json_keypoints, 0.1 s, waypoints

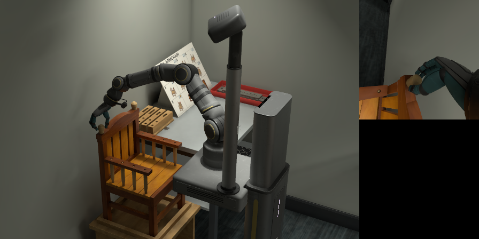R 608 65 525, 0 -2 -100, 66 75 -1, 30, tips 12 18 105, 18 60 105, 3 61 105. Base. Camera -810 1866 1782, 43 -77 -47, -87 -49 0
{"arm": {"points": [607.8, 67.5, 645.4, 591.7, 46.4, 525.7, 624.7, 83.9, 525.1], "thumb": [12.2, 17.5, 104.9], "index": [17.7, 59.7, 105.2], "middle": [2.8, 60.6, 105.2]}, "base": [0.0, 0.0, 0.000]}

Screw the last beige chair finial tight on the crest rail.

{"arm": {"points": [608.6, 63.5, 645.4, 607.5, 38.7, 525.4, 610.8, 88.1, 525.4], "thumb": [12.0, 18.2, 104.9], "index": [17.7, 60.7, 105.2], "middle": [2.8, 60.6, 105.1]}, "base": [0.1, 0.2, 0.000]}
